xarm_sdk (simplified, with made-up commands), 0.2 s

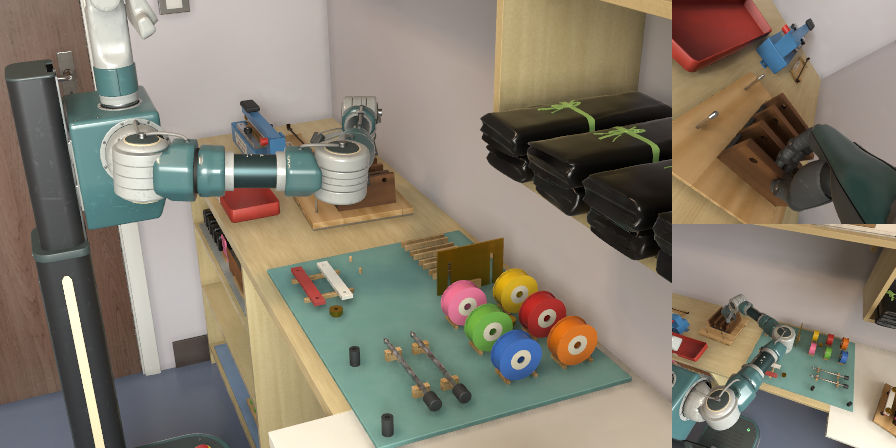R 580 138 89, 28 -2 -96, 3 100 -1, 8, tips 15 35 124, 23 58 125, 7 57 125, -10 43 56, -22 42 51. Base. Camera -57 -1569 833, 28 86 -43, 94 -33 -4
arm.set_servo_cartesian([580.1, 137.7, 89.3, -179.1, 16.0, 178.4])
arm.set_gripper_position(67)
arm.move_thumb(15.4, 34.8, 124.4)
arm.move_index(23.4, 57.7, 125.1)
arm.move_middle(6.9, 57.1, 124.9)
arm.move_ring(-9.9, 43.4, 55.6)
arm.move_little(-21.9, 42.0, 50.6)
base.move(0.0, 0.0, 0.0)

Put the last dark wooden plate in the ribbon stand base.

arm.set_servo_cartesian([580.3, 134.9, 86.9, -179.7, 16.1, 178.3])
arm.set_gripper_position(0)
arm.move_thumb(16.1, 46.3, 121.1)
arm.move_index(22.6, 52.8, 123.4)
arm.move_middle(6.0, 50.7, 122.2)
arm.move_ring(-10.0, 43.7, 55.5)
arm.move_little(-21.6, 42.0, 50.6)
